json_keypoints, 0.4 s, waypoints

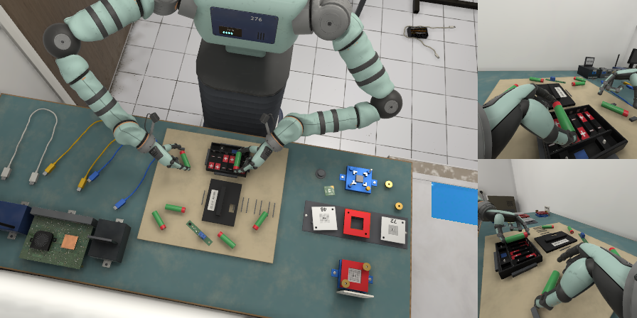R 420 -138 49, -36 56 -74, 84 54 1, 49, tips 13 -2 104, 13 82 105, 5 37 62. L 400 43 53, 4 -79 -61, -100 0 -7, 38, tips 13 -5 105, 13 -75 105, 6 -38 53. Base. Camera 842 96 1200, -36 -4 -93, -17 99 2
{"right": {"points": [463.1, -205.2, 138.5, 391.2, -156.2, 49.0, 448.8, -118.8, 49.5], "thumb": [12.9, -2.2, 104.4], "index": [13.1, 81.5, 105.4], "middle": [5.1, 36.7, 62.4]}, "left": {"points": [395.6, 137.3, 126.7, 371.2, 42.7, 51.1, 429.6, 42.6, 55.1], "thumb": [12.8, -5.2, 104.7], "index": [12.9, -74.8, 105.4], "middle": [5.6, -37.7, 52.7]}, "base": [0.0, 0.0, 0.000]}

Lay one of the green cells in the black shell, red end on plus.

{"right": {"points": [460.3, -205.8, 115.6, 388.0, -156.2, 26.8, 445.8, -119.5, 26.7], "thumb": [12.8, -2.3, 104.7], "index": [13.2, 81.6, 105.3], "middle": [5.1, 36.7, 62.1]}, "left": {"points": [394.5, 137.2, 110.6, 378.4, 42.5, 35.5, 421.9, 42.8, 38.4], "thumb": [15.5, -23.3, 103.7], "index": [14.3, -56.0, 104.4], "middle": [5.6, -37.7, 52.6]}, "base": [-0.1, 0.1, 0.000]}
